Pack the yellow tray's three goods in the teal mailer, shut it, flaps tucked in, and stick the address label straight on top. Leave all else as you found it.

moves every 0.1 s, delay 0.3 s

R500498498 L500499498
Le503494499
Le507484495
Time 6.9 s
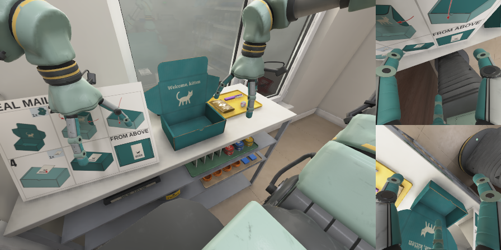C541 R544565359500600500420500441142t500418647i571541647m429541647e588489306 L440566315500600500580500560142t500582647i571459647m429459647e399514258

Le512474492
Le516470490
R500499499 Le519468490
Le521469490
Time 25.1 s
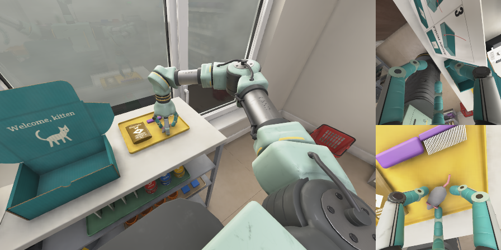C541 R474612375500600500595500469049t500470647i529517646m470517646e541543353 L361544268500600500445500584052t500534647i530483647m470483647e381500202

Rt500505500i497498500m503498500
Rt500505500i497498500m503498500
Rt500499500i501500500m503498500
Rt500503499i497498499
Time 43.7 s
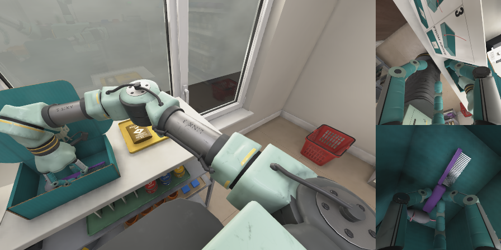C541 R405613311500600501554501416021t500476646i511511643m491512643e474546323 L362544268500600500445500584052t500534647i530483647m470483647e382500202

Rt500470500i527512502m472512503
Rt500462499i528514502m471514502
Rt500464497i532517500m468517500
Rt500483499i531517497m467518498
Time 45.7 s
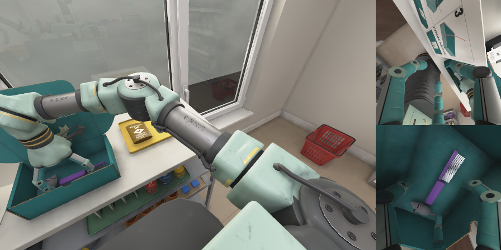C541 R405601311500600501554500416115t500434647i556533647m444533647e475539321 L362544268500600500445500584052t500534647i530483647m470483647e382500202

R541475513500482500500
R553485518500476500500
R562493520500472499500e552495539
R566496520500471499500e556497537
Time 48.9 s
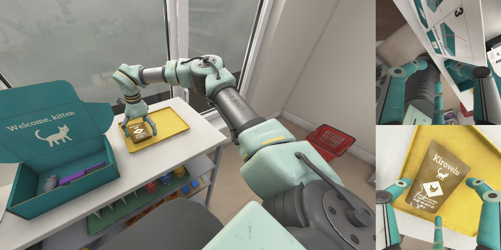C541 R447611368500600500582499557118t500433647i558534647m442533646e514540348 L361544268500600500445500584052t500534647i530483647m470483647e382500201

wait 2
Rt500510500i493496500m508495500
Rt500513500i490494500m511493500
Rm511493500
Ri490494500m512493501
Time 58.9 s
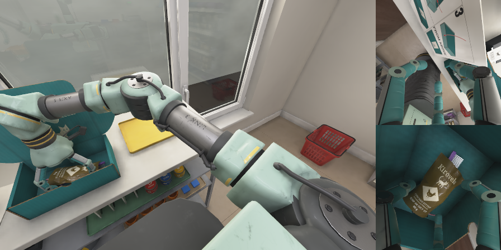C541 R406606311500600500553500415101t500442646i551529646m450529646e476542323 L362544268500600500445500584052t500534647i530483647m470483647e382500202

R530484519499531500500
R531490521499528500500
R529495518500520500500
R526498512500512500500
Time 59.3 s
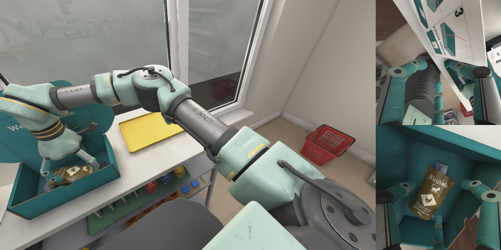C541 R414601316500600500523500403101t500442646i551529646m450529646e483539330 L362544268500600500445500584052t500534647i530483647m470483647e382500202

R523499507
R523499505
R523499505
R524499506i501499500
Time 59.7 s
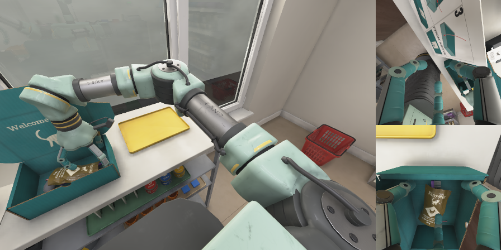C541 R422600321499600500505500400100t500442646i550530647m450529646e491538336 L362544268500600500445500584052t500534647i530483647m470483647e382500202

R523499506
R522499506
R516499504
R508499503
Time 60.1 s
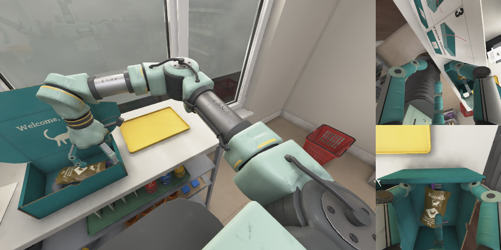C541 R429600323499600500505500400100t500442646i550529647m450529646e498538340 L362544268500600500445500584052t500534647i530483647m470483647e382500202

R500493501i501500500
R496485501
R496471500
R498459500
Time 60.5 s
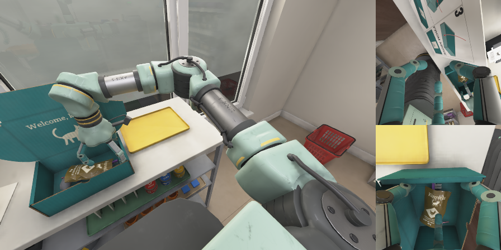C541 R432600324500600500505500400100t500442646i550529647m450529646e501538342 L361544268500600500445500584052t500534647i530483647m470483647e382500202

R500458499
R501471499
hold
hold
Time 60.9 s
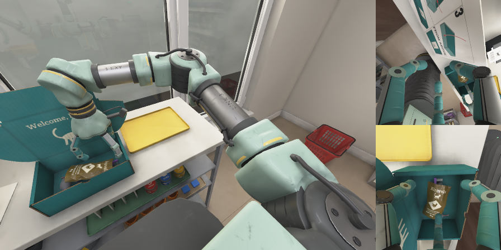C541 R431589324500600500505500400100t500442646i550529647m450529646e500531340 L361544268500600500445500584052t500534647i530483647m470483647e382500202

hold
hold
R508480503500496501500t500504500i496498500m504497500 L513503517502500502500t500495500i496502500m504502500
R515461507499491503500t500512500i489494500m511493500 L525507534503499503500i495503500m505503500
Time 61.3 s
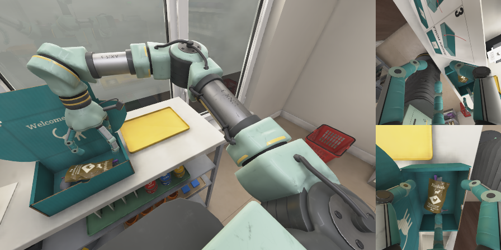C541 R431586324500600500505500400100t500442646i550529647m450529646e500529339 L361544268500600500445500584052t500534647i530483647m470483647e382500202

R521445510499488504500 L535511549504499504500t500494500
R523442512498486505500t500509500i490494500m511494500 L538512554505499505500t500494500i495503500m505503500
R523443512499486504500t500507500i490494500m511494500 L534514555506499505500t500496499i495503499m505503499
R520446514499486504500t500511500i490494500m510494500 L527516554507499505500t500489496i486508494m514508494
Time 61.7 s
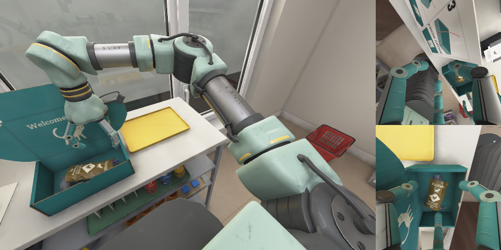C541 R434576326497600499513499401082t500451646i543524647m458524646e505523340 L367546277497600502445497583043t500529647i526485647m474485647e382501208

R517456520499486504500t500511500i489494500m510494500 L514520554509498506500t500496499i495503498m505503498
R514467528498485505500t500512500i489494500m510494500 L503522552509498508500t500501501i502499501m499499501
R510483540498483506500t500512500i490494500m510495500 L498517538507499506500
R506496549498482506500t500502499i497499499m502499499
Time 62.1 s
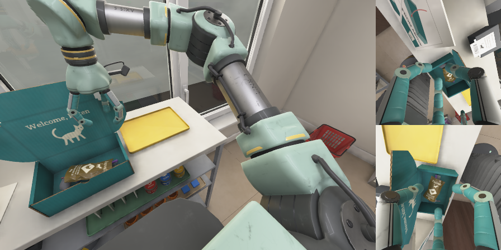C541 R440558331493600497529499404058t500462647i532518647m469518646e513513338 L375551295491599509444488582022t500520644i516491644m484491644e383503220

R503506555498481506500t500505499i493496498m507496498 Li502499501m498499501
R501510554499482506500t500501500i499500500m499500500 L501499500
R501508539500487504500t500505499i495497499m505497499
Rt500507498i492495497m507496497 L501499499501500500500
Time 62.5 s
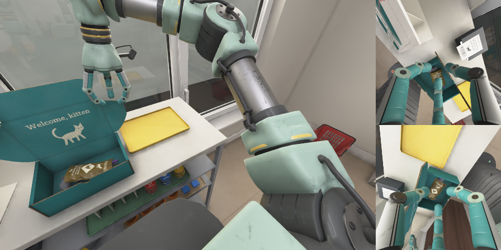C541 R442555343488599492545499411041t500470646i524514646m476514646e517513339 L374556305486598514444480580033t500525647i521488646m479488646e383506226

R501501506500497501500t500499500i501500500m499501500
Rt500502500i497498499m502499500
Rt500499502i504503502m496502503
Rt500501500i498499500m501499500
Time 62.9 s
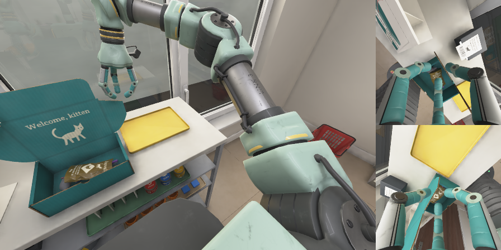C541 R442558356485598489557500418027t500476645i517510644m482510644e516516341 L374556305486598515444479580034t500525647i522487647m479488647e383506226

R499504498t500502501i499499502m502499501 L500504500t500495500i495503500m505503500
R497514496501500500500t500504501 L498514501500499501500
R496523495t500503501i498499501 L496523502t500495500i495503500
R496527495t500505500i496498500m503498500 L496527503t500495500i495503500m505503500
